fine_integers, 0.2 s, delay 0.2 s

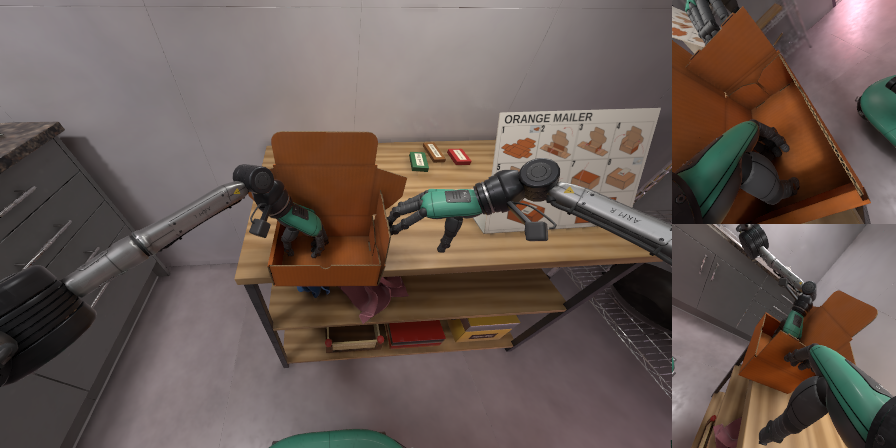R 474 -199 890, 6 28 -96, 25 93 28, 96, tips 15 -12 123, 21 106 124, 4 106 125, -13 106 121, -28 105 102. L 523 43 802, -1 16 -99, -6 99 16, 40, tips 15 -19 125, 21 -74 126, 4 -74 125, -12 -75 122, -28 -76 109. Base. Head -4 38. Camera 142 -6 1286, 70 -5 -72, -7 -100 1
47376,-19933,89037,4076,30590,4432,9600,1509,-1206,12278,2144,10566,12422,449,10622,12488,-1259,10636,12135,-2837,10454,10214,52330,4349,80191,911,-31273,-2463,3981,1521,-1938,12463,2124,-7415,12565,437,-7424,12505,-1223,-7473,12155,-2753,-7641,10932,0,0,0,-690,6638

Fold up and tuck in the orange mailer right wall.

48164,-19053,90348,3147,30814,4183,9600,1512,-1209,12277,2155,10914,12270,448,10607,12490,-1255,10652,12131,-2796,10378,10282,52266,4523,78913,928,-31208,-2853,4889,1528,-1991,12462,2098,-9193,12491,441,-7428,12508,-1220,-7476,12151,-2760,-7654,10932,-1,-1,0,-683,6637
